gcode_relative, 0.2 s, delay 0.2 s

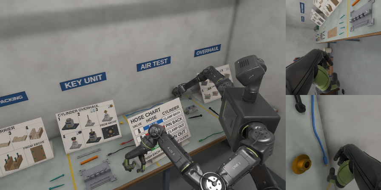R 282 -777 43, -36 -47 -80, 80 -60 -1, 12, tips 17 28 106, 17 66 108, 6 44 74, -10 40 66, -22 39 60. L 595 292 301, 3 59 -81, -99 14 7, 12, tips 17 -28 106, 17 -66 107, 6 -44 74, -10 -40 66, -21 -39 60. Base. Camera 486 830 1055, 8 -85 -52, -100 -6 -5

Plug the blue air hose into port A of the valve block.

T1 G91 G1 X1.3 Y-4.7 Z-13.9 A0.0 B0.1 C0.3 S11.7
T2 G91 G1 X-0.2 Y0.7 Z-0.1 A0.0 B0.0 C0.0 S12.6
M100 (base) 0.0 0.1 0.0
